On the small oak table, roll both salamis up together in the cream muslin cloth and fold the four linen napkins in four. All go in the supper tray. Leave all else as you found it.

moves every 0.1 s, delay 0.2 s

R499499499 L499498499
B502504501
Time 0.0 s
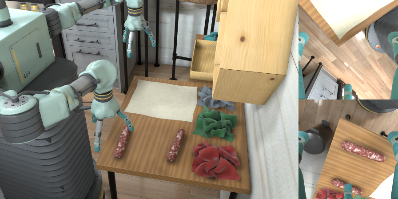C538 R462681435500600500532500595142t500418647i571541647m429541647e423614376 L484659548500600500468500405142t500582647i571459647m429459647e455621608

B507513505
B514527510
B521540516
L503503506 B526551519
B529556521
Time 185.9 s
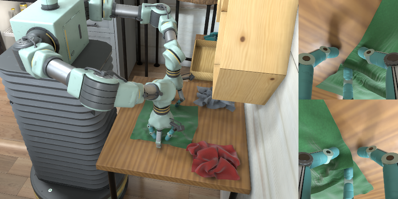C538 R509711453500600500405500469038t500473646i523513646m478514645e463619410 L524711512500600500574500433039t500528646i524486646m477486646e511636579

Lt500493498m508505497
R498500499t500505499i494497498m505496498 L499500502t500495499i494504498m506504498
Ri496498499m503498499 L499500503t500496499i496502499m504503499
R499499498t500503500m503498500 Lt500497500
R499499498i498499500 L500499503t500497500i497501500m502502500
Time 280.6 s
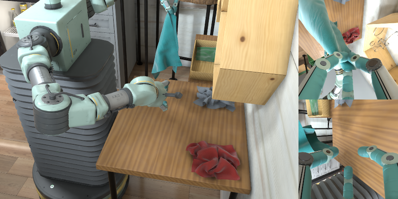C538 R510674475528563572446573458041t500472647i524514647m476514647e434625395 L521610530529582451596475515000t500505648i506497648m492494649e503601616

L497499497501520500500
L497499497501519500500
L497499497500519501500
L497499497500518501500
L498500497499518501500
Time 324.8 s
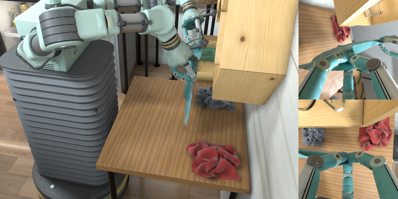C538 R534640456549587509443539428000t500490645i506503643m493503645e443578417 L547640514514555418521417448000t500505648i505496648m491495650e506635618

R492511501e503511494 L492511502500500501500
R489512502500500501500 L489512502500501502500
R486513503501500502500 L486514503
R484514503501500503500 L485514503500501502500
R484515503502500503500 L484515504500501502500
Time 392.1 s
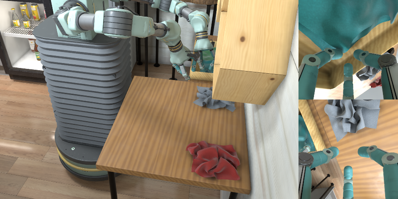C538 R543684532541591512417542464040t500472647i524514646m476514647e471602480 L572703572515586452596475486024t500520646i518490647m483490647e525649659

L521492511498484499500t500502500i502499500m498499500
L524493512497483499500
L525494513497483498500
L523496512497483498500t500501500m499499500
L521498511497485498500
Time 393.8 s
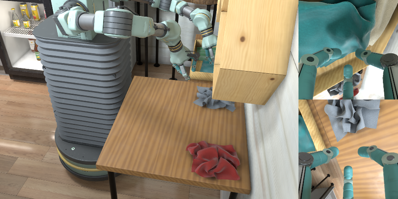C538 R543684532541591512417542464040t500472647i524514646m476514647e471602480 L588700579536583457593472524030t500523646i520489647m480488647e524649661

L497505502
L498504501
L499504501
L499503500
L499503500
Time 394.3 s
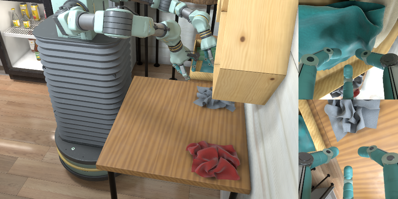C538 R543684532541591512417542464040t500472647i524514646m476514647e471602480 L587703580536583457593472524030t500523646i520489647m480488647e524651663

L499503500
L499504500
L498504500
L498504500
hold
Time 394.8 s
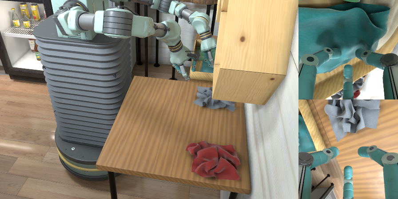C538 R543684532541591512417542464040t500472647i524514646m476514647e471602480 L587705580536583457593472524030t500523646i520489647m480488647e523652662

L499501501
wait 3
Li501499500
hold
L499499501
hold
L496500501i502499500
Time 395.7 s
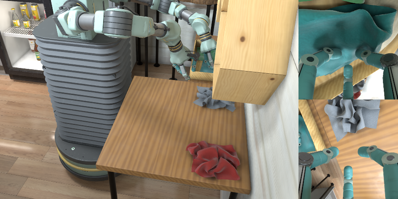C538 R543684532541591512417542464040t500472647i524514646m476514647e471602480 L587707580536583457593472524029t500523646i519489646m480488647e523653662

L494500501
L492499502
L491499502
L491499502
L491499502i503499501
L491499502
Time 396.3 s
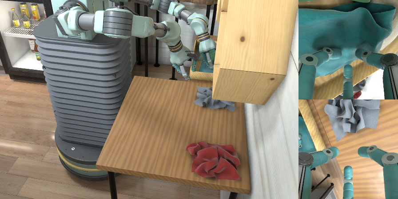C538 R543684532541591512417542464040t500472647i524514646m476514647e471602480 L585707580536583457593472524029t500523646i519489646m480488647e523653663

L492499502i503498502
hold
L496499501
hold
hold
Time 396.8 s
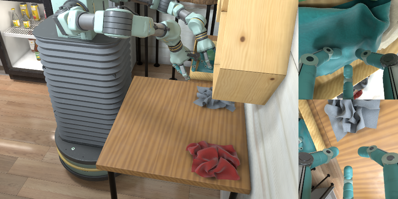C538 R543684532541591512417542464040t500472647i524514646m476514647e471602480 L582707581536583457593472524029t500523646i520489646m480488647e522654666

Li503497501
hold
L498499501i503496502
L496499501
L494499501
L492500502
L492500502
L491500502i504497501
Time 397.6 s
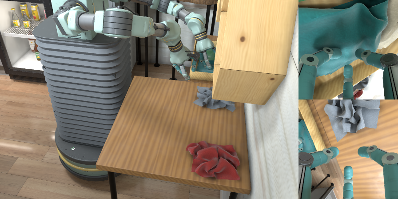C538 R543684532541591512417542464040t500472647i524514646m476514647e471602480 L581707581536583457593472524030t500523646i519489647m480488647e522654666

L493500502
hold
hold
hold
hold
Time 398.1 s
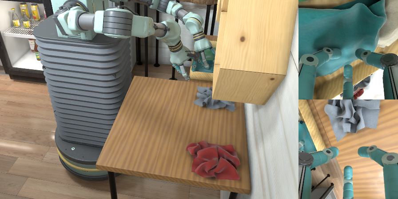C538 R543684532541591512417542464040t500472647i524514646m476514647e471602480 L579707582536583457593472524030t500523646i519488647m480488647e522654668

L498497501i505497501
L498494501
L499492501
L499490500i503498501
L499490500i500500501
L499488500i497502499
L498485501
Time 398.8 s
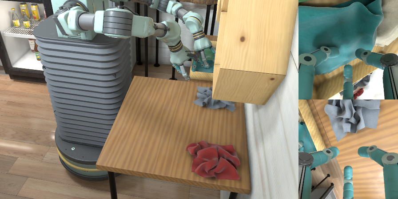C538 R543684532541591512417542464040t500472647i524514646m476514647e471602480 L578705582536583457593472524033t500523646i523486647m480488647e522653669

L497480501501500500500i497502499
L495476501
L494475501501500501500
L494474501501500501500
L495475501501500501500
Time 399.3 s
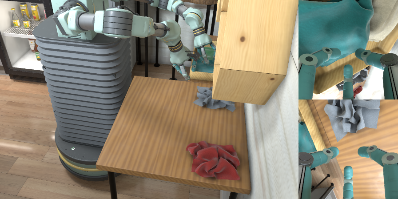C538 R543684532541591512417542464040t500472647i524514646m476514647e471602480 L578699582536583457593472524030t500523646i520488647m480488647e523650669

L495474501501500501500
L495476501501500501500
L496482501501500501500
L497490501
hold
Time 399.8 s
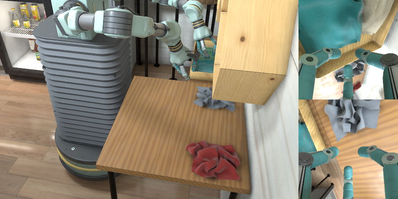C538 R543684532541591512417542464040t500472647i524514646m476514647e471602480 L576689582535584458593473523030t500523646i520488647m480488647e524643670

hold
hold
B500497500
B500487500
B500472500
B500457500
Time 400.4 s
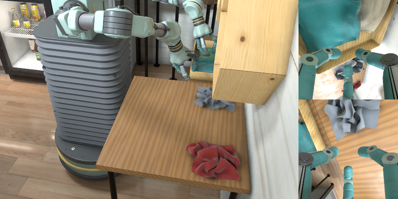C538 R543684532541591512417542464040t500472647i524514646m476514647e471602480 L575687582534585459594473523030t500523646i520488647m480488647e524642670

B500446500
B500438500
B500435500
B500437500
B500443500
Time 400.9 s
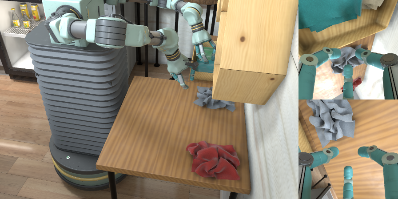C538 R538684510541591512417542464040t500472647i524514646m476514647e466602459 L571687561534585459594473523030t500523646i520488647m480488647e520641648

B500452500
B500464500
B500479500
hold
hold
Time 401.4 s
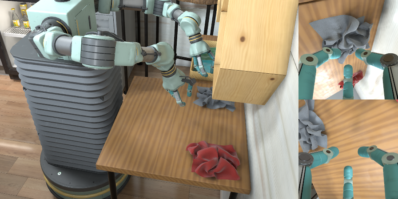C538 R532684484541590512417542464040t500472647i524514646m476514647e461602433 L565687535534585459594473523030t500523646i520488647m480488647e514642623

hold
hold
hold
hold
hold
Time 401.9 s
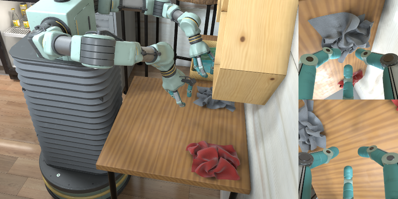C538 R532684484541591512417542464040t500472647i524514646m476514647e460602432 L565687534534584459594474523030t500523646i520488647m480488647e514642621

hold
hold
R506503508499501500500 L499502503
R513507516497502500500t500501500m502499500 L498506503501500501500
R521513524496503500500i499499500m501500500 L498510505
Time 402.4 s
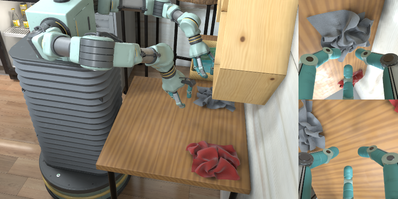C538 R532684483541591512417542464040t500472647i524514646m476514647e460602431 L565687533534585459594473523030t500523646i520488647m480488647e514642621

R525515530495504500500i500499500 L499511506502500501500
R527517532494505500500t500501500i499499500 L499511506501500501500
R527517534494505499500 L498511506501500501500t500501500i501500500m499500500
R526518533494504499500i499500500 L498511505501500501500
R525518533495504500500t500501500m501499499 L498511505502500501500
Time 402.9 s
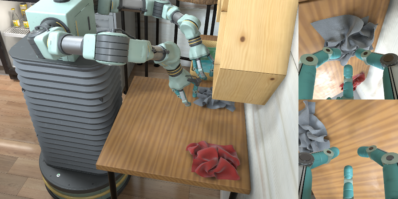C538 R540689491541591506415540465038t500473647i524513646m477514647e471604442 L564691535533586460594474523030t500523646i520488647m480488647e513643621

R523517531495503500500i499500500m501499500 L498510505502500501500
R520516529495503500500 L498510505t500501500i501499500m499499500
R517514525496503500500 L498510505501500501500
R514512522496502500500 L498510505501500501500
R511510518497502500500 L498510505502500502500
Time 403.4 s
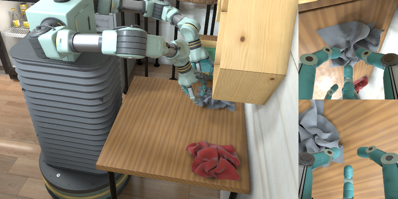C538 R551697504540591496413537467036t500474647i523513646m478513647e484610460 L564696537532587462594475522032t500524646i521488647m479488647e513645622

R508508514 L498510505
R504505509499501500500 L498507503
hold
hold
hold
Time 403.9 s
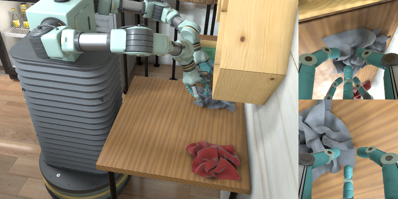C538 R556702511540591491412535468036t500474647i523513646m478513647e488614471 L564701539530588464595477522034t500525646i522487647m479488647e512647623

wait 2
R499498499
R499498498 L499498499
hold
L499498498
L499499499
hold
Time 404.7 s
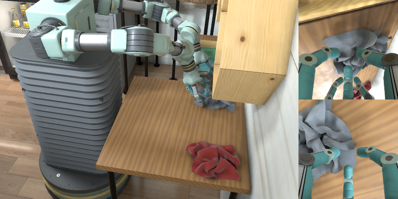C538 R556702511540591491412535468036t500474647i523513646m478513647e489614472 L564701539530588464595477522034t500525646i522487647m479488647e512647623

hold
R499504499 L499503500
R500509498 L499508500
R500514498e503510506 L499513500
R501514498e503511506 L498514500
R500510499e503511505 L498511500
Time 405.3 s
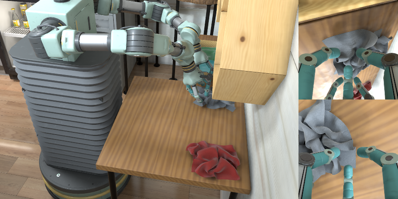C538 R556703511540591491412535468036t500474647i523513646m478513647e489615472 L564702539530588464595477522034t500525646i522487647m479488647e512648622

R499506500e502509503 L498507500
R498504500 L499504500
R499503499 L499503499
R499503499 L499503499
R499503499 L499503499
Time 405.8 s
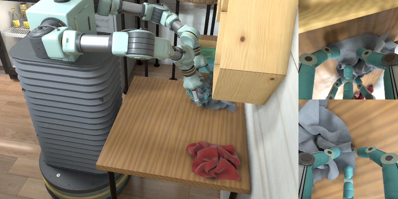C538 R557707510540591491412535468036t500474647i523513646m478513647e489618473 L564707540530588464595477522034t500525646i522487647m479488647e511651622

hold
Rm499501500
hold
hold
Rm498502501
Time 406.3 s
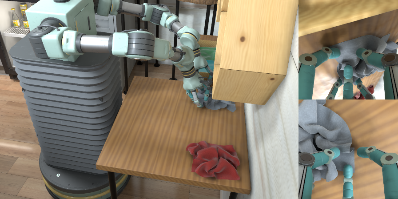C538 R557709510540591491412535468035t500474647i523513646m479512646e489619473 L564708539530588464595477522033t500525646i521488647m479488647e511652622

Rm497503501
R499500500
L499500500
R497501499m497503501 L497500500
R496500497 L496500501500501500500
R492500495m496504502 L493500502
R490500492 L490499503501502500500
R486500491500500501500m496505502 L487499504501502500500i502499501
R485500489m496505502 L486499505501503500500
R483501488 L485499505501503500500i503498501
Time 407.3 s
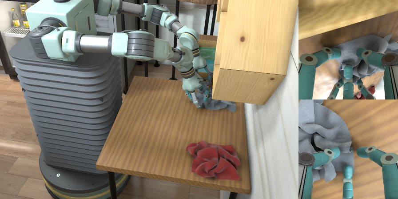C538 R555709509540591491412535468035t500474647i523513646m478511646e489618471 L562709540529588464595477521032t500525646i520489646m479488647e511652623

R482501488m496505502 L484499506501503501500i503498501
R481501488500500501500m496506502 L483499505501503501500
R481501489 L483499505500503501500
R482501489m496507503 L484500505500504500500
R482501490500500501500 L484500504500504500500i503498502
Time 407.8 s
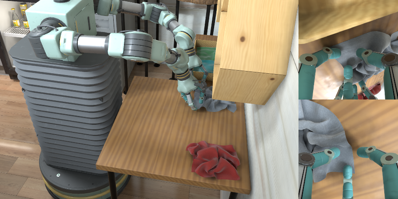C538 R549709505539592492412535468035t500474647i523513646m478511646e487616466 L557709542528589464596477516033t500525646i521488646m479488647e510651627

R482501490 L484499504501504500500
R481501489 L484499504501504501500i504497502
R480501489500500501500 L484499504501504501500
R480501489500500502500m496507502 L483500504501505501500
R479501490 L483500505501505501500
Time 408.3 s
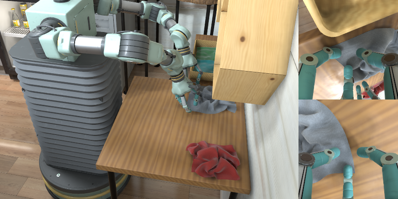C538 R543709502538592492411534468036t500474647i523513646m478512647e484614460 L550709544525589463597477511032t500525646i520489647m479488647e509651631

R479502490 L482500505501505501500i504496501
R478502490500500501500m495507502e493503485 L482500505501505501500
R478502491e492508482 L481500504501506501500i505496501
R478501491500500502500 L481500504501506501500
R478501492 L481500504501506501500
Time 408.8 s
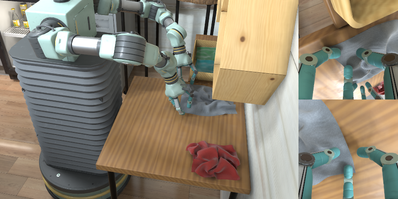C538 R535709498537593492411533468036t500474647i523513646m478513647e481613455 L544709546522590462598478504033t500525646i521488646m479488647e507651635

R478501493 L481500504501505500500
R478501495500500502500m494507502 L481500504501505500500
R478502496 L480500504501505500500i504496502
R480502498m494507502 L481500504501505501500
R485502499 L486500502501504501500
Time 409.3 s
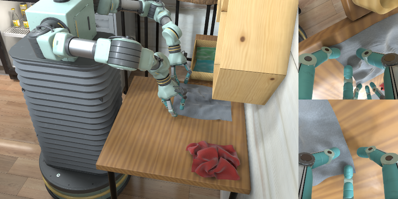C538 R527709495535593493410531469036t500474647i523513646m478513647e478613449 L536709548518591462598479496033t500525646i521488646m479488647e506651638

hold
R495501499
Li504497502
L499500500
hold
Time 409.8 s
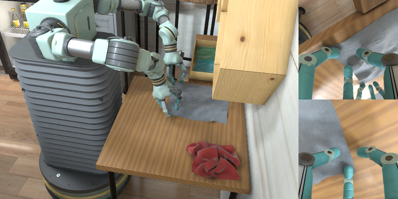C538 R522709495534594493410530469036t500474647i523513646m478513646e477613447 L531709549516591462597479491034t500525646i521488646m479488647e506650640

Li504496503
R495502500 L496500500500501500500
R489502500500500501500 L490500502501502500500
R483502500500500502500 L484501503501504500500
R479501500m494506503 L480501504501505501500i505496502
R477501501500499502500 L478500504501505501500
R477501501 L477500504501505501500i506495502
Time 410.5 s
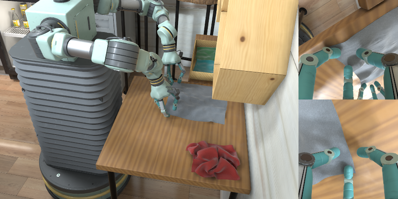C538 R519709495533594493410529469036t500474647i523513646m478513646e476613446 L529709550515592463597479488033t500525646i520488647m479488647e505650640

R476502502500500502500 L476500504501505501500
R476502501500500502500 L477501504501506500500i506495501
R476501502500500502500 L476501504502506501500e499497504
R476501502500500502500 L477501504502506500500e499497504
R476501502500500502500 L477500504502505501500e499498504
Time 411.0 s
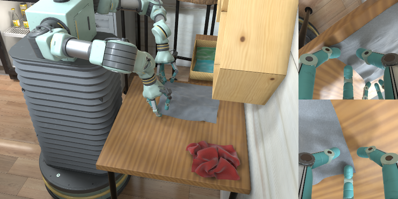C538 R510709496531595494409527469036t500474647i523513646m478513647e475613444 L520709552511592463596480481033t500525646i521488647m479488647e504650643

R476501502500500502500 L477500504501505501500i505495502e498500503
R477501502500500502500m494505502 L477500504501505501500e498501503
R477501502500500502500 L477500504501505501500e499499502
R478501502500500502500e501500502 L478500504501505500500i504496502
R479501502 L479500504502505500500
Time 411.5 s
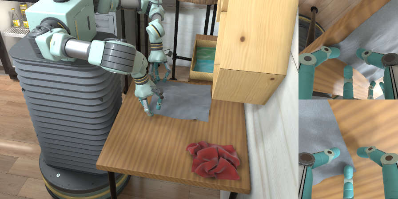C538 R501709497528596494408525469036t500474647i523513646m477513647e474613443 L511709554508593464595482473034t500525646i522487646m479488647e503649645

R480501502500500502500 L480501503502505500500
R481501502500500502500 L481501503502504501500i503496502
R482501502 L482501502501504501500
R483501502500500502500m495505502 L483501502501504501500i503496502
R484501502 L484501502501504500500
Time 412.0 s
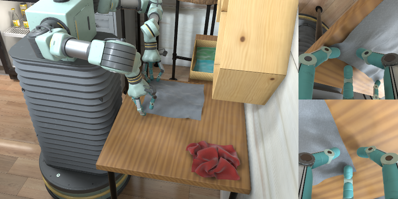C538 R493709498526596494408523469037t500474647i523513646m477513647e474613443 L503709556505594466593483466034t500525646i522487647m479488647e503648645

R485501502500500502500 L485501502502503500500
R488501501 L488500502
R492501501m496505502 L492500501501501500500
L496500500
hold
